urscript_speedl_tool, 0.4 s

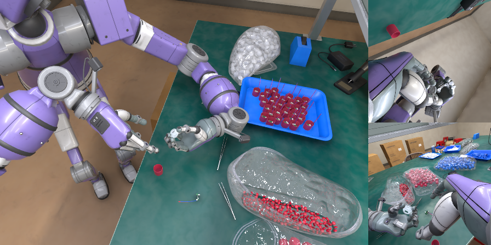R -85 484 329, 63 73 26, 40 -3 -91, 52, tips 15 2 125, 15 93 125, 6 44 74, -10 40 66. L -19 510 348, -60 -75 -29, 67 -66 33, 17, tips 15 -28 124, 24 -59 125, 6 -61 125, -10 -43 56. Camera 1453, 1 80 61, 100 -1 0

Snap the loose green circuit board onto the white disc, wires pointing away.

speedl(in_tool([-0.057, 0.055, 0.039, -0.11, 0.08, 0.29]), a=5) # right
rq_move(192) # right
set_thumb([0.000, 0.038, 0.000]) # right
set_index([0.000, -0.044, 0.000]) # right
set_middle([0.000, 0.000, 0.000]) # right
set_ring([0.000, 0.000, 0.000]) # right
speedl(in_tool([0.070, 0.044, 0.025, -0.01, -0.04, 0.23]), a=5) # left
rq_move(248) # left
set_thumb([0.000, 0.000, 0.000]) # left
set_index([0.000, 0.000, 0.000]) # left
set_middle([0.000, 0.000, 0.000]) # left
set_ring([0.000, 0.000, 0.000]) # left
